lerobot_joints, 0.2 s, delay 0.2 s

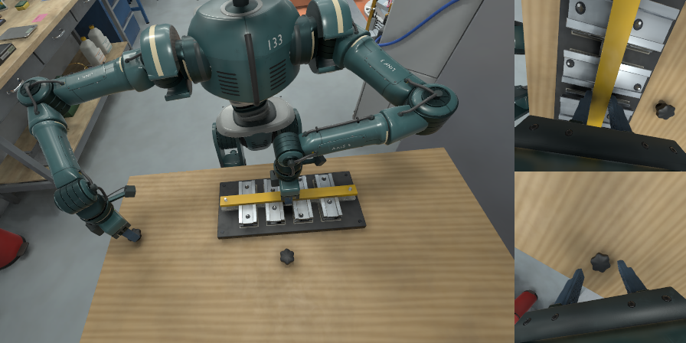R joints 69 86 -84 110 -96 77 -109, 361 -433 960, 0 0 -100, 73 69 0, 61. L joints 84 25 -99 116 80 -83 -3, 344 44 969, 0 0 -100, 99 -10 0, 30. Torso joints 477. Base. Camera 679 -38 1601, -57 1 -82, 15 98 -9
{"right_j1.pos": 69.0, "right_j2.pos": 86.3, "right_j3.pos": -83.9, "right_j4.pos": 110.4, "right_j5.pos": -96.4, "right_j6.pos": 76.6, "right_j7.pos": -108.6, "right_grip.pos": 56, "left_j1.pos": 84.0, "left_j2.pos": 24.7, "left_j3.pos": -98.5, "left_j4.pos": 116.3, "left_j5.pos": 80.2, "left_j6.pos": -82.8, "left_j7.pos": -3.3, "left_grip.pos": 27, "t1.pos": 477.0, "forward.pos": 0.0, "left.pos": 0.0, "turn_left.pos": 0.0}

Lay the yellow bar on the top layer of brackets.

{"right_j1.pos": 69.0, "right_j2.pos": 86.3, "right_j3.pos": -83.9, "right_j4.pos": 110.4, "right_j5.pos": -96.5, "right_j6.pos": 76.5, "right_j7.pos": -108.6, "right_grip.pos": 56, "left_j1.pos": 83.9, "left_j2.pos": 24.8, "left_j3.pos": -98.5, "left_j4.pos": 116.3, "left_j5.pos": 80.1, "left_j6.pos": -82.8, "left_j7.pos": -3.3, "left_grip.pos": 45, "t1.pos": 477.1, "forward.pos": -0.2, "left.pos": 0.2, "turn_left.pos": 0.0}
